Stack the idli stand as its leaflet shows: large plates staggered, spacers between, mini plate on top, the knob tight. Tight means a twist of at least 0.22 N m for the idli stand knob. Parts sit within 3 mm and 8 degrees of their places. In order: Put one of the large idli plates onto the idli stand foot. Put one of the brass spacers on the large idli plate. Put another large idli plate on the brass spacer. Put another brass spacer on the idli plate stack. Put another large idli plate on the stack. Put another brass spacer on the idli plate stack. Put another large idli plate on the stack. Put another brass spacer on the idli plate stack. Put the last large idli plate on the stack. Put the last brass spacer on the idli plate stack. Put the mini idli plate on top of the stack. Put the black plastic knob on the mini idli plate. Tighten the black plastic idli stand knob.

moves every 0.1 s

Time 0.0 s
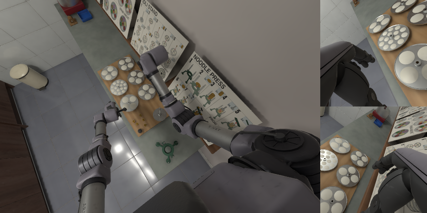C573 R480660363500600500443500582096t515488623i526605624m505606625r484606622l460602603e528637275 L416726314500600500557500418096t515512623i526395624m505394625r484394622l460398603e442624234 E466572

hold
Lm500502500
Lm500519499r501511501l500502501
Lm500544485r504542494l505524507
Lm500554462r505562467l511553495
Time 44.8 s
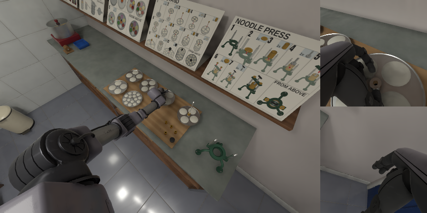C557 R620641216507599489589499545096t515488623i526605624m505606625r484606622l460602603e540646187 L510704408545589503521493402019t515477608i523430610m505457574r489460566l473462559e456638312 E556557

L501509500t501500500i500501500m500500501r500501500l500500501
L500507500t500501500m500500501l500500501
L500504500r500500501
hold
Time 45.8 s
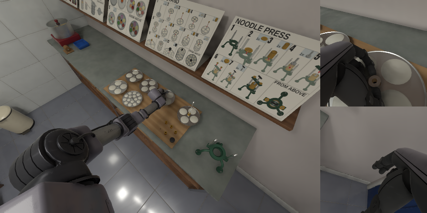C557 R620641216507599490589499545096t515488623i526605624m505606625r484606622l460602603e540646187 L510706409546589504521493402012t516474608i522436610m505457574r489460566l473462560e458637313 E556557

Lt499498500i499505500
Lt499498500i499505500
Lt499497501i500499500
Lt500499500i500502499
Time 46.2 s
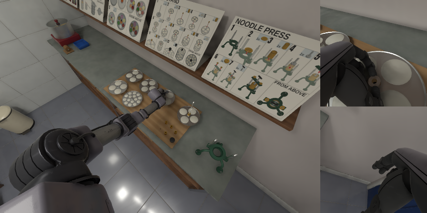C557 R620641216507599490589499545096t515488623i526605624m505606625r484606622l460602603e540646187 L510706409546589504521493402008t516471608i522439610m505457574r489460566l473462560e458637313 E556557

Lt500496499i499505497m500500497r500500498l500500498
Lt500494497i499509495r500500497
Lm500500497r500500497l500500497
Lt500493498i499509496m500500497r500500497
Lm500500497r500500497l500500498
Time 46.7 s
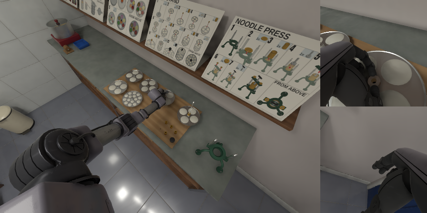C557 R620641216507599490589499545096t515488623i526605624m505606625r484606622l460602603e540646187 L510706409545589504521493402007t515471607i522441609m505456570r489460563l473462557e458637313 E556557

Lm500500497r500500497l500500498
Lt501492498m500500497r500500497l500500498
hold
Lm500500497r500499497l500499498
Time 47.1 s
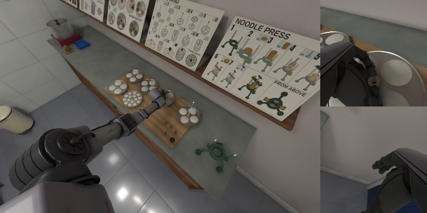C557 R620641216507599490589499545096t515488623i526605624m505606625r484606622l460602603e540646187 L510706409546589504521493402007t515471607i522441610m505456567r489460559l473462554e458637313 E556557

L499497499
L500491498
L501477496500502500500t501494498i499508496m500499498r500499499l500499498
L503465491500503500500t502497499i500505497
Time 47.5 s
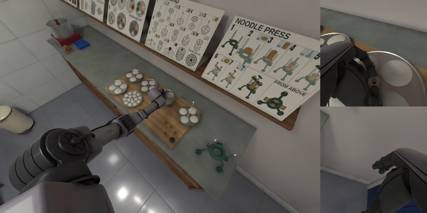C557 R620641216507599489589499545096t515488623i526605624m505606625r484606622l460602603e540646187 L510702408545589503520493402007t515471608i522441610m505456564r488459557l473461552e455639312 E556557

L505457482500506500500r500499500l500499499
L508455472500509500500t502496499r500499500
L510455466500511500500t501494498i499506497
L511455463499511500500t501493498i499507497
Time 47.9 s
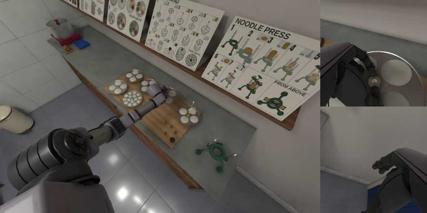C557 R620641216507599490589499545096t515488623i526605624m505606625r484606622l460602603e540646187 L512687399545589500512494401008t516471608i522441610m505455563r488458556l472460551e442642309 E556557

L512457463499511499500t501492497i499508496l500500499
L511457463499511499500
L511456463500512500500t502492497
L511457463500512500500
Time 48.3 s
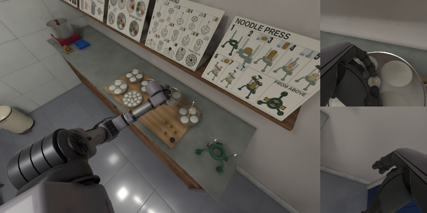C557 R620641216507599490589499545096t515488623i526605624m505606625r484606622l460602603e540646187 L517667382545589492495494400007t515471608i522441610m505455563r488457556l472460551e435642307 E556557

L511459465499511500500
L510462468499510500500
L508470475499508500500
L506480484499506500500
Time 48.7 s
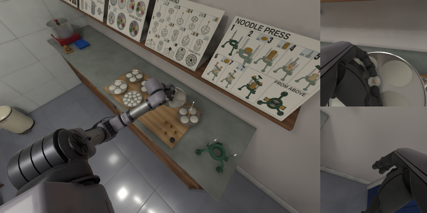C557 R620641216507599489589499545096t515488623i526605624m505606625r484606622l460602603e540646187 L521654370543589487483494402007t515471608i522441610m505455563r488457556l472460551e434642307 E556557

L503490493
hold
hold
hold
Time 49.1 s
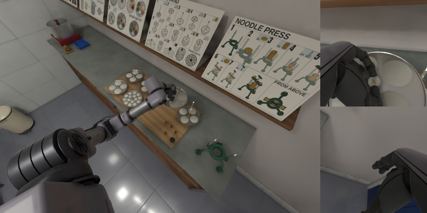C557 R620641216507599490589499545096t515488623i526605624m505606625r484606622l460602603e540646187 L522651367543589484480493402007t515471608i522441610m505455563r488457556l472460551e434641308 E556557

L507500499
L515500498
L528500495
L538500494501499500500
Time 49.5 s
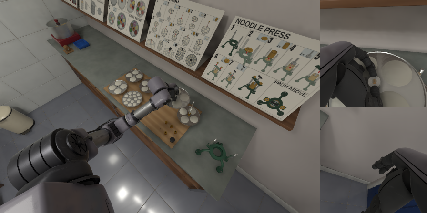C557 R620641216507599489589499545096t515488623i526605624m505606625r484606622l460602603e540646187 L527651366543589484480492402007t515471608i522441610m505455563r488457556l472460551e443644305 E556557

L545500493501498500500
L546500493
L543500493500499500500
L539501494500499500500
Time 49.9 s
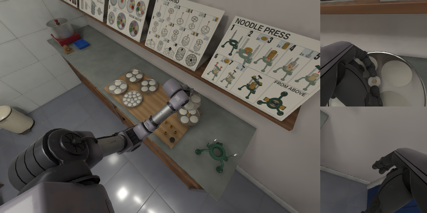C557 R620641216507599489589499545096t515488623i526605624m505606625r484606622l460602603e540646187 L545651363543589485481493402007t515471608i522441610m505455563r488457556l472460551e467645296 E556557

L528502495
L517504497
L506508499
L501511500500499499500
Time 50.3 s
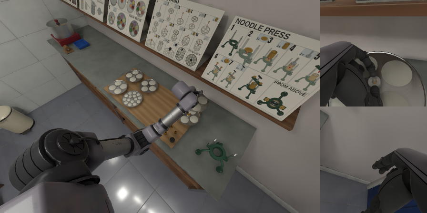C557 R620641216507599489589499545096t515488623i526605624m505606625r484606622l460602603e540646187 L554653362543589486482493402007t515471608i522441610m505455563r488457556l472460551e475644292 E556557

L499513500
L500514500
L500512500
L500508500
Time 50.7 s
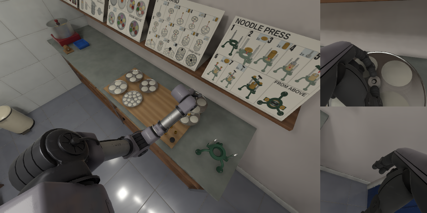C557 R620641216507599490589499545096t515488623i526605624m505606625r484606622l460602603e540646187 L554658362544589486483493402007t515471608i522441610m505455563r488457556l472460551e474645291 E556557

L500504500
hold
hold
hold
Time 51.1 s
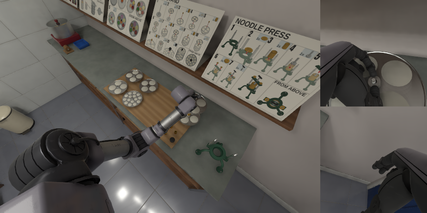C557 R620641216507599490589499545096t515488623i526605624m505606625r484606622l460602603e540646187 L554660362544589486483493402007t515471608i522441610m505455563r488457556l472460551e473645291 E556557

L500505500
L500512500i499509495
L500524500
L500533500
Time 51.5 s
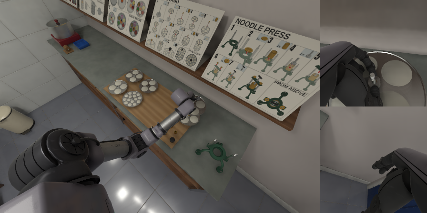C557 R620641216507599490589499545096t515488623i526605624m505606625r484606622l460602603e540646187 L554664362544589486483493402007t515471608i522441610m505455563r488457556l472460551e472646290 E556557

L500539500
L500540500
L500541500
L500541500
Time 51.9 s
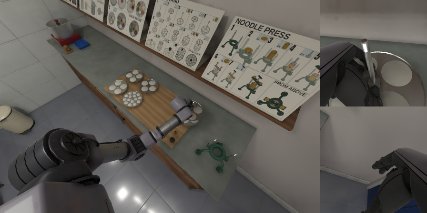C557 R620641216507599489589499545096t515488623i526605624m505606625r484606622l460602603e540646187 L554683362543589486482493402007t515471608i522441610m505455563r488457556l472460551e470647287 E556557

L500533500
L500525500
L500515500
L500509500t502494498i499507496
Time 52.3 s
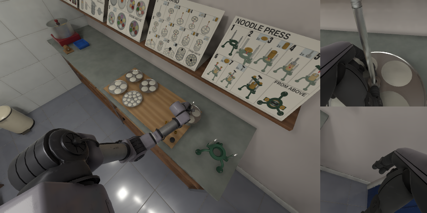C557 R620641216507599489589499545096t515488623i526605624m505606625r484606622l460602603e540646187 L554692362544589486483493402007t515471608i522441610m505455563r488457556l472460551e470648286 E556557

Lt501498500i500502499
Lt500501500i500499500
L500500500
Lt500501500i500499500
Lt500501500
Lt500503500i500497500
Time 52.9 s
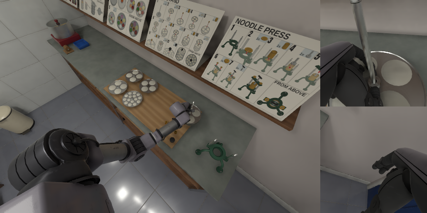C557 R620641216507599490589499545096t515488623i526605624m505606625r484606622l460602603e540646187 L554693362544589486483493402010t515473608i522439610m505455563r488457556l472460551e470648286 E556557

Lt500507501i501491500m500501503r500501503l500501503
Lt500505500i501492499m500501507r500502506l501502505
Lt500501500m500502507r500502506l501502505
Lm500500506r500501505l500501505
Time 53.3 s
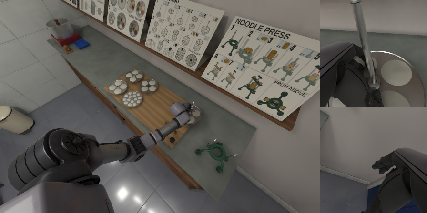C557 R620641216507599490589499545096t515488623i526605624m505606625r484606622l460602603e540646187 L554693362544589486483493402019t515478608i523431609m505457569r489459562l473462555e470648286 E556557

Lt500498500i500501500m500500504r500501504l500500504
Lm500499503
Lt500499500
Lm500500501
Lt500502500i500497500m500500501
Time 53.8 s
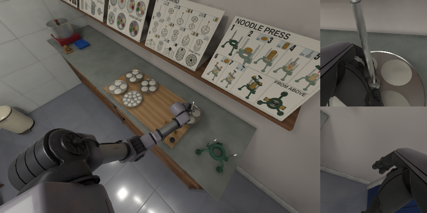C557 R620641216507599490589499545096t515488623i526605624m505606625r484606622l460602603e540646187 L554693362544589486483493402017t515476608i523432609m505457574r489460565l473462559e470648286 E556557

L500497500t500503500
L499494501i500497500
L496493502
L490493504t500498500i500502500
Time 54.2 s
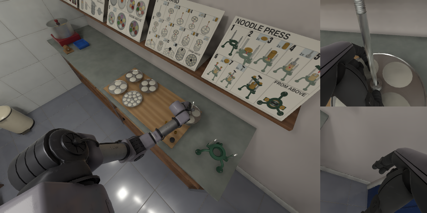C557 R620641216507599490589499545096t515488623i526605624m505606625r484606622l460602603e540646187 L553691362544589486483493402021t515479608i523428609m505456574r489460565l473462559e469648287 E556557

L479493505
L468493505t501495499i500504499m500500498r500499499l500500499
L462496498t500501500i500501500m500500499r500500501l500500501
L460499489t500498499i500503499r500499500l500501500
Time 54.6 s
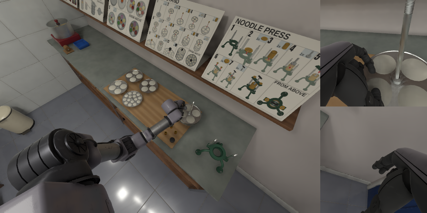C557 R620641216507599490589499545096t515488623i526605624m505606625r484606622l460602603e540646187 L542689364544589486483493402016t516475608i523432609m505456573r489460565l473462559e459650288 E556557

L459504477500501500500t500501501i500499501m500500501r500500501l500500501
L460506470
L459509465500501500500
L461512463
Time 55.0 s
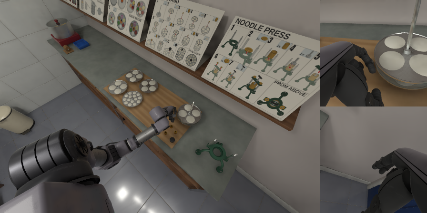C557 R620641216507599490589499545096t515488623i526605624m505606625r484606622l460602603e540646187 L523691351543589486482494402017t516476609i523431610m505456574r489460566l473462560e439653279 E556557

L462515461499502500500
L464516462499502500500
L469515467
L474513472500501500500
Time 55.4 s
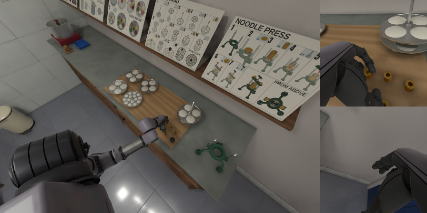C557 R620641216507599490589499545096t515488623i526605624m505606625r484606622l460602603e540646187 L509697336543589485480493402017t516476609i523431610m505456574r489460566l473462560e423652266 E556557

L482509480
L489506488500501500500
L496503495
hold
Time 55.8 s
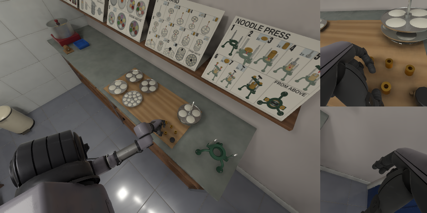C557 R620641216507599490589499545096t515488623i526605624m505606625r484606622l460602603e540646187 L505700331543589485479493402017t516476609i523431610m505456574r489460566l473462560e417651261 E556557

hold
hold
L504502499
L508505497
L512510495
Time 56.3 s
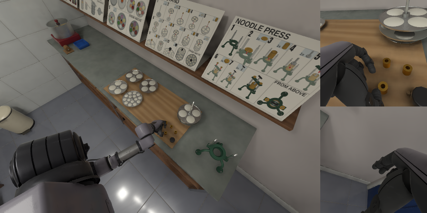C557 R620641216507599490589499545096t515488623i526605624m505606625r484606622l460602603e540646187 L507701331543589485479493402017t516476609i523431610m505456574r489460566l473462560e419652260 E556557

L512513496
L508513497
L503511499
L500510500
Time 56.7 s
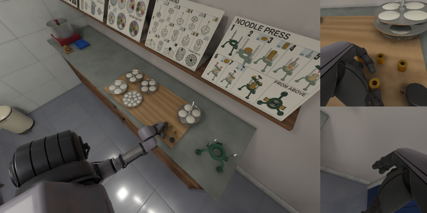C557 R620641216507599489589499545096t515488623i526605624m505606625r484606622l460602603e540646187 L510706330543589485479493402017t516476609i523431610m505456574r489460566l473462560e424653257 E556557

L500507500
L500504500
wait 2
Lt500498500i500502500
Lt500494500i500505500
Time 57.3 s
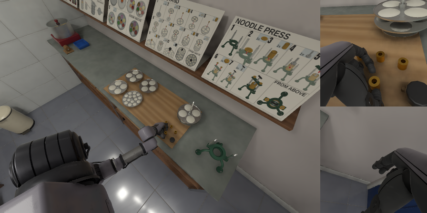C557 R620641216507599490589499545096t515488623i526605624m505606625r484606622l460602603e540646187 L510707330543589485479493402017t516476609i523431610m505456574r489460566l473462560e424653258 E556557

Li500505500
Lt500497500i500505500
Li500505500
Lt500499500i500505500
